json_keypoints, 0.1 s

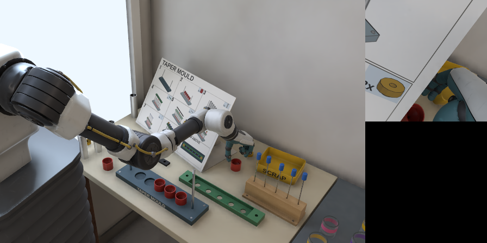R 606 -406 843, 0 0 -100, 86 -50 0, 54, tips 15 12 124, 23 81 126, 7 81 126, -10 40 66, -21 39 60. Base. Camera -439 -762 1729, 72 40 -56, 50 -87 1
{"arm": {"points": [606.5, -405.8, 962.8, 574.4, -387.3, 842.9, 638.0, -424.2, 842.7], "thumb": [15.0, 12.4, 124.4], "index": [23.2, 81.1, 125.8], "middle": [6.7, 81.0, 125.7], "ring": [-9.9, 39.9, 66.1], "little": [-21.0, 39.1, 60.0]}, "base": [0.0, 0.0, 0.000]}

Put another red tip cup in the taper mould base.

{"arm": {"points": [606.4, -406.3, 945.8, 574.1, -387.7, 825.9, 638.0, -424.8, 825.7], "thumb": [15.1, 12.6, 124.4], "index": [23.2, 80.7, 125.8], "middle": [6.7, 80.5, 125.7], "ring": [-10.0, 40.3, 65.5], "little": [-20.6, 39.1, 59.9]}, "base": [0.0, -0.1, 0.000]}
